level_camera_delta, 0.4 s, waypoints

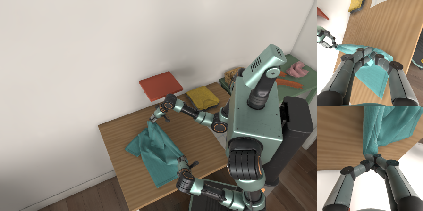R -71 1176 952, -46 88 12, -65 -24 -72, 0, tips 0 4 140, 12 -4 142, -12 -2 143. L 106 1143 636, 7 60 79, 54 65 -54, 0, tips 0 9 146, 12 -4 148, -12 -6 148. Base. Camera 1297, -2 74 68, 100 3 0

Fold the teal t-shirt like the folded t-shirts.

R530535519505494514500t500519486i500487491m500482490 L528532516506501497501t500492497i500508497m500507497
